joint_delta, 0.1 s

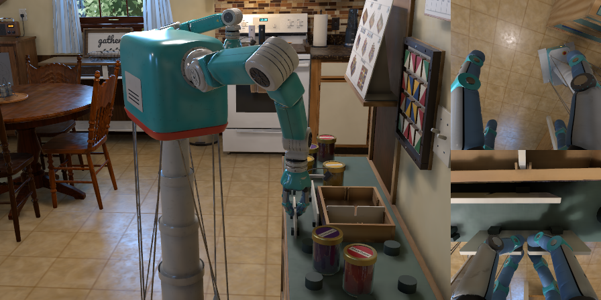R joints 12 106 -65 131 -117 40 31, 187 -480 57, 0 0 -100, -97 -25 0, 11, tips 0 -12 123, 12 0 123, 0 13 123, -13 0 123. L joints 59 76 -39 116 -82 105 -5, 390 341 319, 0 0 -100, 53 -85 0, 126, tips 0 73 123, 73 0 123, 0 -73 123, -73 0 123. Torso joints 579. Base. Camera -527 -1585 687, 39 86 -32, 91 -42 -2

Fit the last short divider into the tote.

R500500500500500500500489t500504500i496500500m500496500r504500500 B500500500
